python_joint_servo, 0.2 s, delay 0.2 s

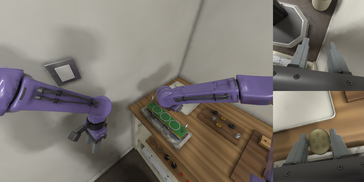R joints 129 34 43 116 -71 -98 -19, 512 -259 959, 34 -53 -78, -85 -53 -1, 46. L joints 161 1 24 128 0 -70 12, 315 179 962, -29 29 -91, 71 71 0, 39. Torso joints 726. Base. Head -3 43. Camera 133 -4 1447, 73 -4 -68, -5 -100 0
right.servo_j([2.260, 0.596, 0.749, 2.016, -1.236, -1.714, -0.326])
right.gripper.move(0.046)
left.servo_j([2.813, 0.009, 0.421, 2.230, 0.008, -1.223, 0.209])
left.gripper.move(0.039)
torso.move(0.726)
base.move(0.000, 0.000, 0.000)
head.move(-0.052, 0.749)

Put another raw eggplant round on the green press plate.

right.servo_j([2.336, 0.360, 0.858, 2.104, -0.973, -1.769, -0.098])
right.gripper.move(0.044)
left.servo_j([2.813, 0.008, 0.422, 2.229, 0.009, -1.224, 0.210])
base.move(0.000, 0.000, 0.001)
